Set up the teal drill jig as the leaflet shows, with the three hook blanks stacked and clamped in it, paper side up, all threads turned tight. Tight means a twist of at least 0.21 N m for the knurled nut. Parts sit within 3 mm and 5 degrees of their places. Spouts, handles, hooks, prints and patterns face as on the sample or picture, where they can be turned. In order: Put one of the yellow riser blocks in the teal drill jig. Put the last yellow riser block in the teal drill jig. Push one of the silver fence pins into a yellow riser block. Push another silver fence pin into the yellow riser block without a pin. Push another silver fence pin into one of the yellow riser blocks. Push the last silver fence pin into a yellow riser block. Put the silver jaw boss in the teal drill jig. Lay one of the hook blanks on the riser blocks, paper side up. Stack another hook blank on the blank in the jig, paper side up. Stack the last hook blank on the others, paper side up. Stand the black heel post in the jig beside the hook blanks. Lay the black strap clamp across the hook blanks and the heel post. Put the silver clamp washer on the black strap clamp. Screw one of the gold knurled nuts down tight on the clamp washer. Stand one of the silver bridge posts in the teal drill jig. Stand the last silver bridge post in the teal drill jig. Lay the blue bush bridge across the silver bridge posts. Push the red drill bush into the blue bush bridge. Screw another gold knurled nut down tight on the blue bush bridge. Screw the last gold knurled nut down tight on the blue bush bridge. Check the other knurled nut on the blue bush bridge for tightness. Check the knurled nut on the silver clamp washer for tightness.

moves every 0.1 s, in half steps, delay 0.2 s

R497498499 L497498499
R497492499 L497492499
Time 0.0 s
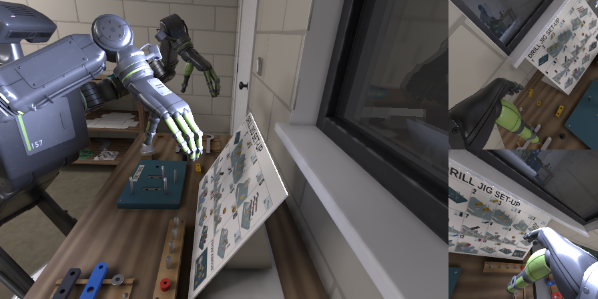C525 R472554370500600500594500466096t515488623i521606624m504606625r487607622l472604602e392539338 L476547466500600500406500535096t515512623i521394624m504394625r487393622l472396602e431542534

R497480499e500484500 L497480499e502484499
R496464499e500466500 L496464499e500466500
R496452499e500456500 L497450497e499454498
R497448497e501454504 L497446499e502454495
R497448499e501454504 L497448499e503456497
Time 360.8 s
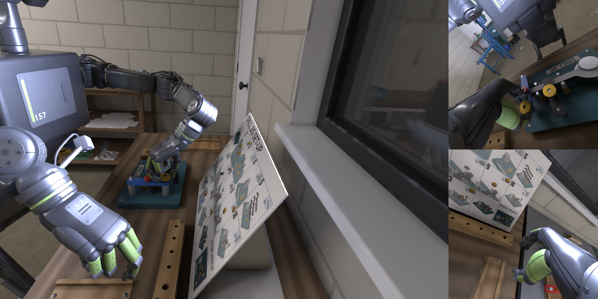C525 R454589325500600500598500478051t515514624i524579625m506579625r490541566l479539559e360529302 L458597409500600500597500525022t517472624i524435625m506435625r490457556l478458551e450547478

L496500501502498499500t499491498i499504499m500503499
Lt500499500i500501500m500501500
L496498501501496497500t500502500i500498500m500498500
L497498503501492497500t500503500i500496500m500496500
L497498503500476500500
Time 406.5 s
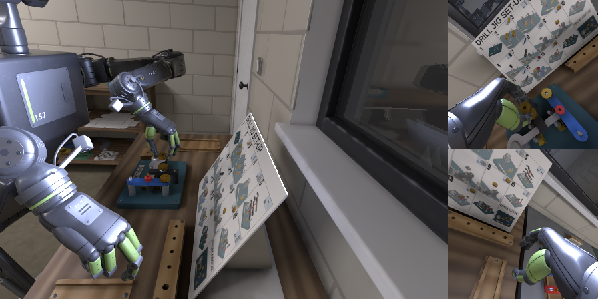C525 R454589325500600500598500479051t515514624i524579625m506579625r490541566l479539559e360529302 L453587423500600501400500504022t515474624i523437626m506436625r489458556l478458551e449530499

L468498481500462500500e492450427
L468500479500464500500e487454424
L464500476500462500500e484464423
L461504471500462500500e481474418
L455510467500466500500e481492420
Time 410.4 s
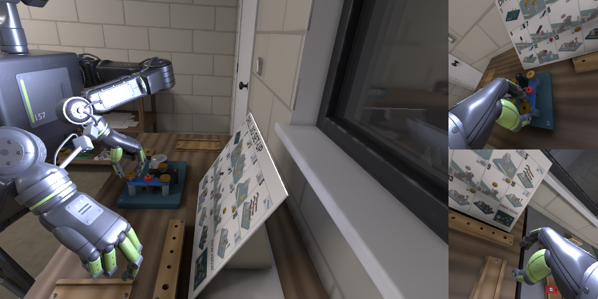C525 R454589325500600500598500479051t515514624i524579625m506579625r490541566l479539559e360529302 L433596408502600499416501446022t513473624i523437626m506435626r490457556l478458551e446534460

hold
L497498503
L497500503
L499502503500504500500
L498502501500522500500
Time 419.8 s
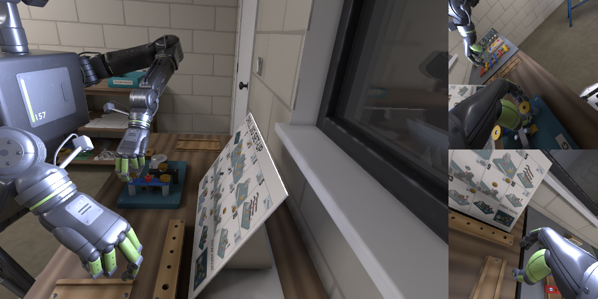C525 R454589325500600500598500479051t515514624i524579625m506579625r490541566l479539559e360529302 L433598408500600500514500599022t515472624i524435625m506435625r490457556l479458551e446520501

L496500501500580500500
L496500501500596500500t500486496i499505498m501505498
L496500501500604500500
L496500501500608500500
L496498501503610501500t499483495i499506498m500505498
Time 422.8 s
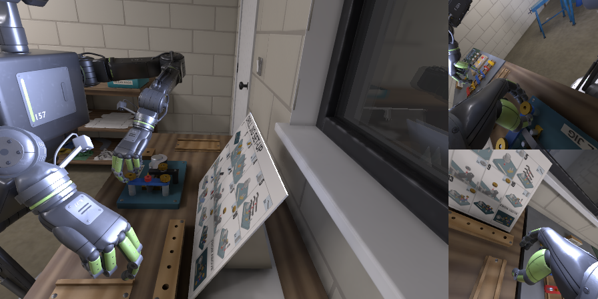C525 R454589325500600500598500479051t515514624i524579625m506579625r490541566l479539559e360529302 L433597408500600501534499594031t515476624i524430625m507430625r490460562l478460556e448532502

L497498503500440500500r500500502l501500502e501516504
L497498503500436500500e508556504
L500498500500434500500r500499501e511564494
L502498499500422500500l500501501
L500498500500408500500
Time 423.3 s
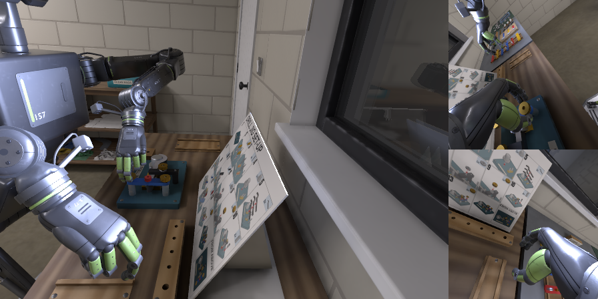C525 R454589325500600500598500479051t515514624i524579625m506579625r490541566l479539559e360529302 L432597408500600500472499596031t515476624i524430625m507430625r490460566l479460559e448533504

L498498501499398498500e512516416
L498498501499394498500
L500498500502394499500e499514386
L498500501502394499500e493496386
L499502503502394499500e480460386
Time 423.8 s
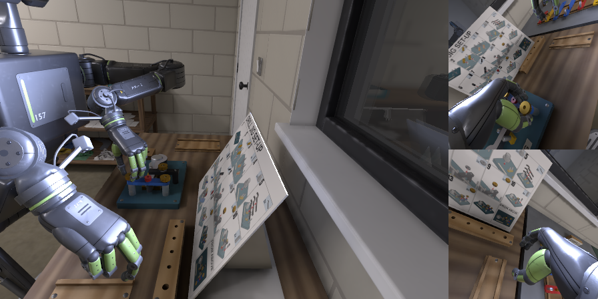C525 R454589325500600500598500479051t515514624i524579625m506579625r490541566l479539559e360530302 L433597408500600499410500545031t515476624i524430625m507430625r490460566l478461560e450538488

L499500504502394499500e477460402
L499500504502408499500
L499500503502430499500
L499502503503458501500
L499498503
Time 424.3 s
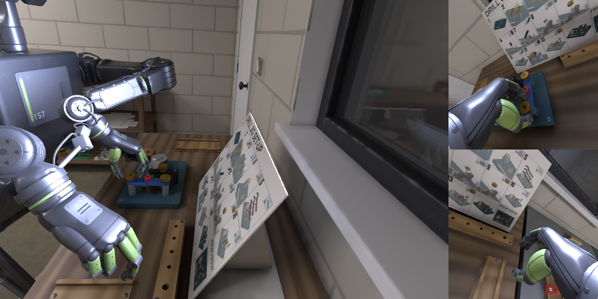C525 R454589325500600500598500479051t515514624i524579625m506579625r490541566l479539559e360529302 L433597408501600500412500452031t515476624i524430625m507430625r490460566l478461560e446536461

L497498503500498500500
hold
Lt500498500i500501500m500502500
Lt500495500i500504500m500505500
Lm500505500
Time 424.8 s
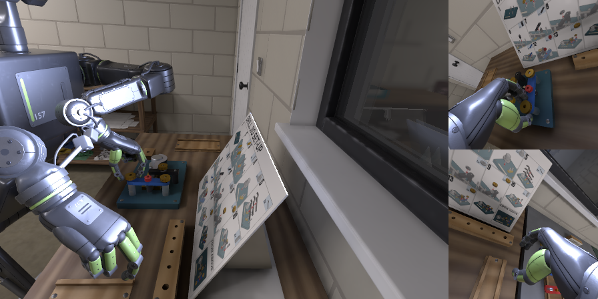C525 R454589325500600500598500479051t515514624i524579625m506579625r490541566l479539559e360529302 L432597408500600500416500446031t515476624i524430625m507431625r490460566l478461560e446537460

Lt500496500i500504500m499500500
Lt500496499i500501500m499503499
Lt500490497i499503499m500506498r500500497l501499498
Lt500489497i499504499
L499498503500516500500t500489497i499506498m500508497r500500497l501499497
L499498503500538500500r500500497
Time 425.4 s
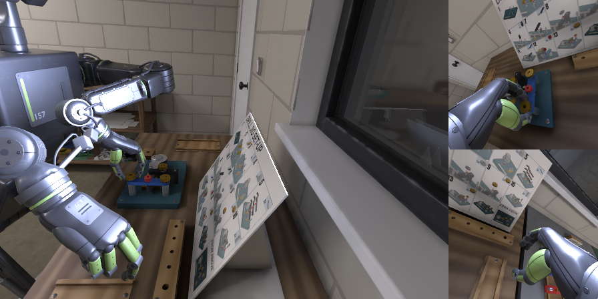C525 R454589325500600500598500479051t515514624i524579625m506579625r490541566l479539559e360529302 L432597408500600500416500446024t515471624i524433625m506433626r490460564l479461558e446537460

L499498503498566501500r500500497l500500498e504450530
L499498503498590501500m500507498r500500497l500500498e507436552
L498498501498602501500r500500497l500500498
L498498501500606500500
L496498501500608500500r500499498l500499498
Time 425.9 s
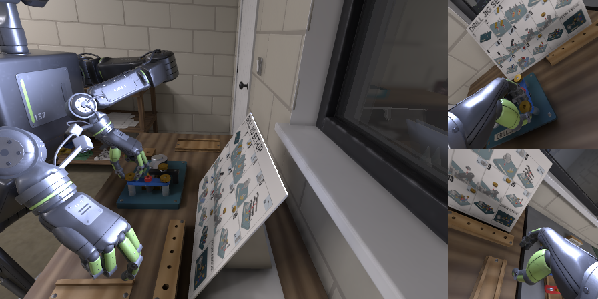C525 R454589325500600500598500479051t515514624i524579625m506579625r490541566l479539559e360529302 L433598408500600500400500499023t515471624i524433625m506433625r490460560l479460555e447529467

L496498501498608501500
L496498501498606501500
L494498502498600501500t502488497r499499499l500499498e490484582
L494498502498588501500t502486496i499506499m500508497
L494498500498570501500t502484496m500509497r500499499
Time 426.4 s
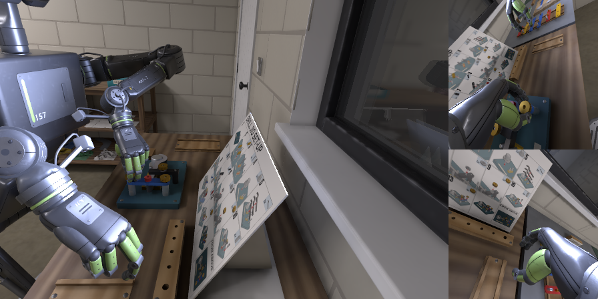C525 R455589325500600500598500479051t515514624i524579625m506579625r490541566l479539559e360529302 L433598408500600501443500582023t514472624i524434625m506434625r490459557l478459552e449526494

L494498500498560501500i499507499r500499499
L494498502499554503500
L496498501498552501500t503483495e497490499
L497498499500552500500e510538509
L496498499500552500500t502484495m500508497e516578516
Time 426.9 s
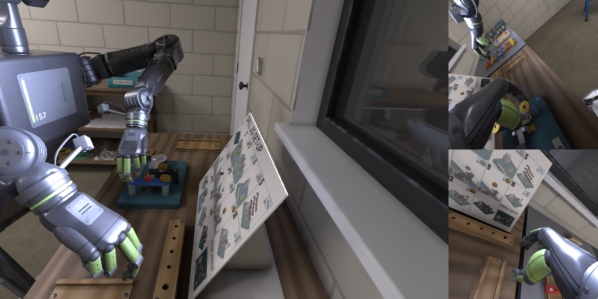C525 R454589325500600500598500479051t515514624i524579625m506579625r490541566l479539559e360530302 L433598408500600500501500600022t514472624i523434625m506434625r490457556l478458551e446518500

L496500499500552500500t501485495i499505498m500507497e515592507
L496500501501556502500
L494500502501572502500t501485496m500506498
L494500502500586500500t501483496i500506499m500507498
L496500501500596500500t500485496
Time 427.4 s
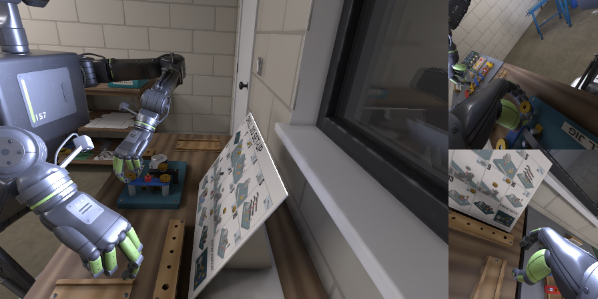C525 R454589325500600500598500479051t515514624i524579625m506579625r490541566l479539559e360529302 L433598408500600500549500587023t516472624i523434625m506434625r490457556l478458551e449534502

L496500501501604502500t500483495
L494500502501608502500e501518398
L494500502502606499500t500484495
L494500502502590499500
L495500504502566499500e491500436
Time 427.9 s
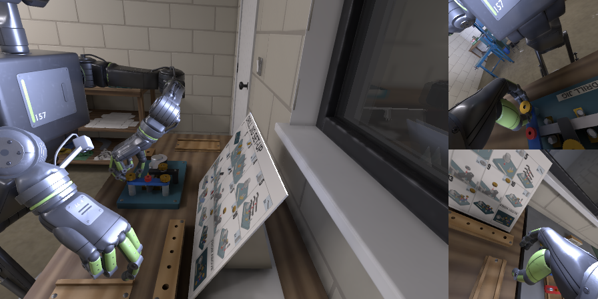C525 R455589325500600500598500479051t515514624i524579625m506579625r490541566l479539559e360529302 L433598408500600500600500505022t516472624i524435625m506435625r490457556l478458551e450544479

L495500504500538500500t500485496
hold
hold
hold
Lt500488497i499504499m500504498
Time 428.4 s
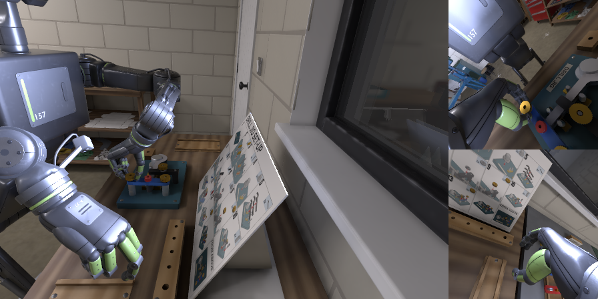C525 R454589325500600500598500479051t515514624i524579625m506579625r490541566l479539559e360529302 L433598408499600499596501473023t516472624i524435625m506435625r490457556l478458551e449544471

L497500503501498497500t500495499i500501499m500502499
L497500503501496497500t500501500i500499500m500499500
L497500503502492499500t500503500i500497500m500497500
L497498503502476499500t500503500i500496500m500496500
L499498503500454500500i500497500m500497500e507496538
L499496504500426500500
L499496504500404500500m500499500r500501501l500501501
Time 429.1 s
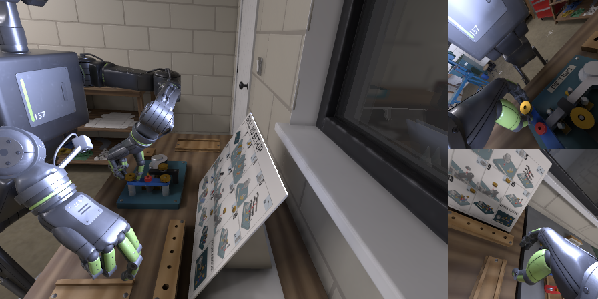C525 R454589325500600500598500479051t515514624i524579625m506579625r490541566l479539559e360529302 L433598408500600500599500487030t515476624i524431625m506431625r490457556l478458551e449544475

L497494503499396498500r500502503e501490597
L497496503500396500500r500502506l501502505
L498496501498400501500l501501504e492464577
L498496501497404499500e490440556
L498496501497416499500r500500502l500500502
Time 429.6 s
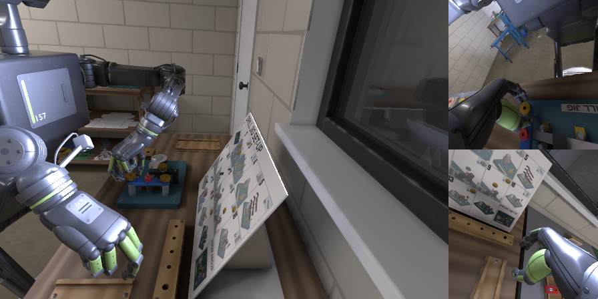C525 R454588325500600500598500479051t515514624i524579625m506579625r490541566l479539559e360530302 L433597408500600501579499561031t515477624i524431625m506430625r490460559l478460553e450542494

L496496501498430501500r500500502e489434518
L497496503499440503500r500500502l500500502
L496496501501442502500r500500502l500500502e494462500
L496498501501440502500r500500502e501514504
L496498501500436500500e508556504
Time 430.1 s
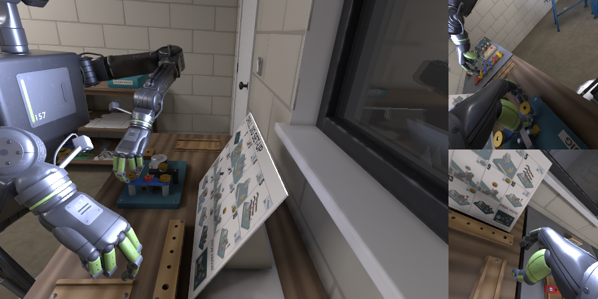C525 R454589325500600500598500479051t515514624i524579625m506579625r490541566l479539559e360529302 L433597408500600500518500598031t515477624i524431625m506430625r490460564l478460557e447525503

L501498502499434498500l501500501e509564497
L503498501499422498500
L500498500500408500500
L497498499500398500500
L499498498500394500500e506514392
